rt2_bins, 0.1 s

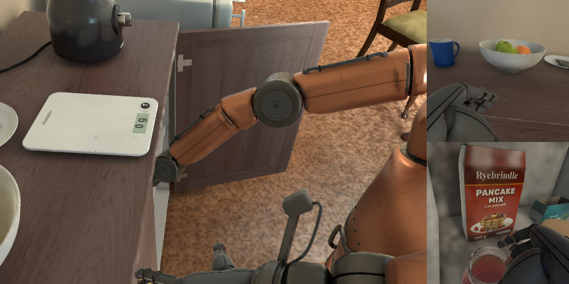R 703 -299 92, 53 40 -75, 60 -80 -1, 49, tips 13 -3 105, 13 82 105, 5 36 62, -8 33 56. L 526 81 439, 28 -74 -62, -94 -34 -2, 81, tips 13 10 103, 18 -89 104, 3 -89 105, -11 -90 102. Camera 545 310 845, -13 -73 -67, -99 11 7

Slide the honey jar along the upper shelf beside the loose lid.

0 128 128 128 128 128 128 107 128 133 128 128 123 128 128 128 128 128 128 128 128 128 128 128 128 128 0 128 128 128 128 128 128 128 128 128 128 128 128
